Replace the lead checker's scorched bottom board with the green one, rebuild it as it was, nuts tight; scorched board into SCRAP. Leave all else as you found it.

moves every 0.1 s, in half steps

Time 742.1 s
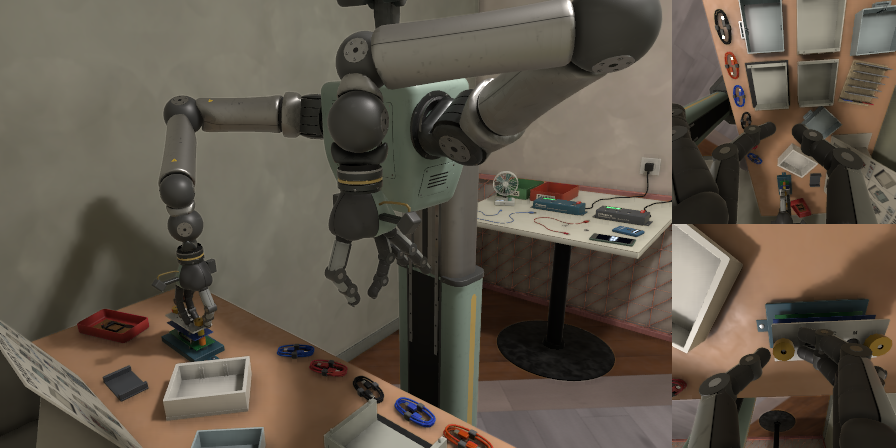C518 R411639508500600500424500566031t500475645i523524646m500523647r477601631e401527569 L506578407500600500422500438018t500518645i523397629m500483647r477397629e579496400

hold
hold
Rt500502500i500500501m500498500r500502498
R501500502498502501500t500505500m500494500
R501500502498506501500t500509500i500501500m500491500
R501500502500510500500t500511500
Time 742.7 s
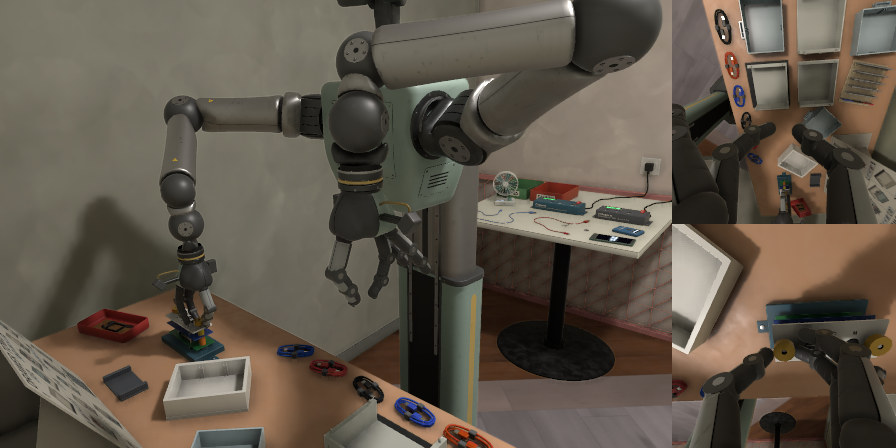C518 R411639508500600500426500568021t500480645i523525647m500519647r477600632e401527569 L507578407500600500422500438018t500518645i523397629m500483647r477397629e579496400

R503500501500512500500t500505500i500501500m500499500
R503500501500520500500t500502499i500497500m500496499
R503500501500546500500t500505497i500493499m500492497r500500499
R502500499500574500500t500509496i500491498m500488496r500497503
R503500497500596500500i500492498r500494505
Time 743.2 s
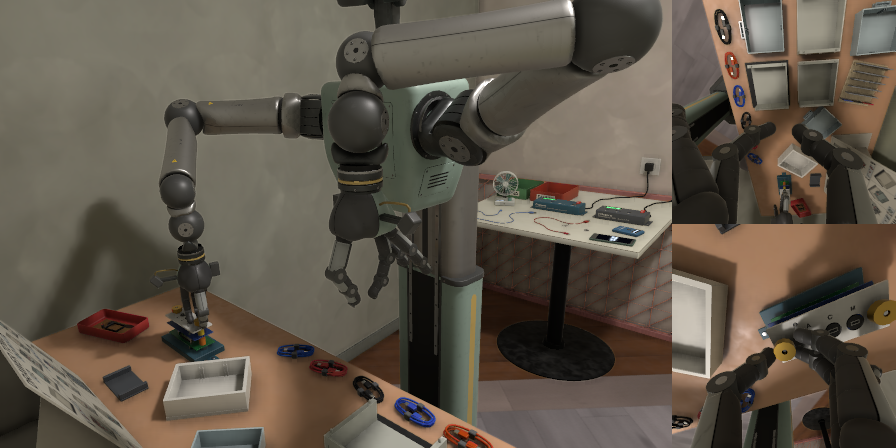C518 R412639507500600500462500592018t500482645i523518645m500518647r477597634e400529570 L506578407500600500422500438018t500518645i523397629m500483647r477397629e579496400

R501500497500610500500t500510496i500494498m500487496r500494504e499514498 Le496500500
R500500496501616502500r500494504
R500498496501618502500r500495503
R499500496500616500500r500493504
R497500499500618500500
